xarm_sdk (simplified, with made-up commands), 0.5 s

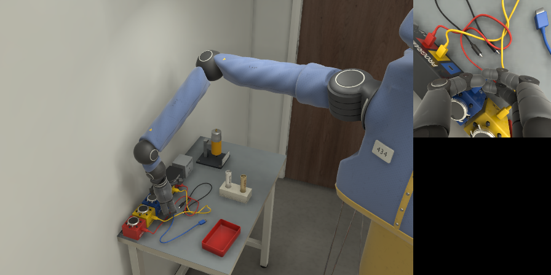R 460 -742 34, -26 -16 -95, 36 90 -24, 0, tips 0 -5 157, 15 8 158, -15 11 161. Base. Camera 1133 431 1243, -50 -67 -54, -79 61 -2
arm.set_servo_cartesian([459.5, -742.1, 34.1, -165.7, -10.1, 155.8])
arm.set_gripper_position(0)
arm.move_thumb(0.0, -5.1, 157.4)
arm.move_index(15.2, 7.7, 158.2)
arm.move_middle(-15.2, 10.6, 160.6)
base.move(0.0, 0.0, 0.0)

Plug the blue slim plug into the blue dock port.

arm.set_servo_cartesian([460.0, -740.9, 36.1, -165.8, -10.2, 155.2])
arm.set_gripper_position(158)
arm.move_thumb(0.0, -28.7, 159.3)
arm.move_index(15.2, 23.8, 160.7)
arm.move_middle(-15.2, 21.7, 160.5)
base.move(0.0, -0.1, 0.0)
